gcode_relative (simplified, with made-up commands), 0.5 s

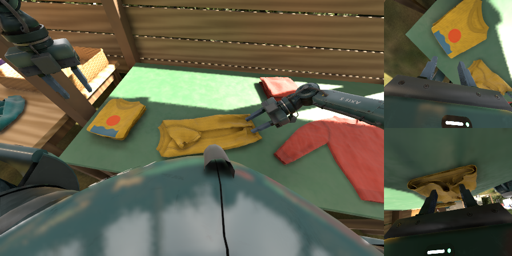R 470 -193 36, -20 68 -70, -96 -28 0, 53. L 360 398 230, -1 0 -100, 64 -77 -1, 50. Base. Head 9 54. Camera 101 11 476, 58 9 -81, 15 -99 0

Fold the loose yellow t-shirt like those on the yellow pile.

T1 G91 G1 X-2.9 Y5.3 Z-12.2 A0.0 B0.0 C-0.3 S53.4
